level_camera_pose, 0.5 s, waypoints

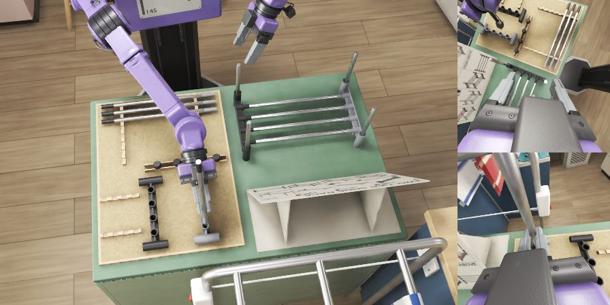R -56 1198 480, 18 51 -84, -98 1 -21, 11. L 52 1053 883, -40 86 -31, -34 17 92, 74. Base. Camera 1357, 1 88 47, 100 -1 0
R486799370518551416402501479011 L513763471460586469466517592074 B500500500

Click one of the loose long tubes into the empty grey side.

R486811370518552416402500479000
